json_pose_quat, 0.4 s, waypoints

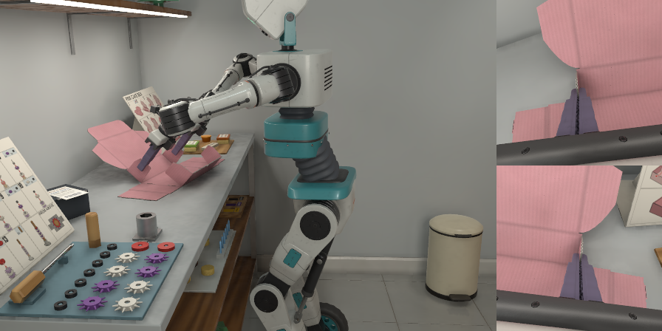R 547 -89 65, 64 -3 -77, -5 -100 0, 2. L 562 155 66, 64 -4 -77, -6 -100 0, 2. Base. Camera -322 1683 512, 30 -92 -25, -95 -30 -3
{"right": {"position": [0.547, -0.089, 0.065], "rotation": [0.007, 0.940, -0.026, 0.339], "gripper": 0.002}, "left": {"position": [0.562, 0.155, 0.066], "rotation": [0.009, 0.940, -0.027, 0.341], "gripper": 0.002}, "base": [0.000, 0.000, 0.000]}

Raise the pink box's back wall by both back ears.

{"right": {"position": [0.549, -0.115, 0.063], "rotation": [0.002, 0.907, -0.003, 0.422], "gripper": 0.020}, "left": {"position": [0.551, 0.129, 0.063], "rotation": [0.001, 0.907, -0.006, 0.422], "gripper": 0.000}}
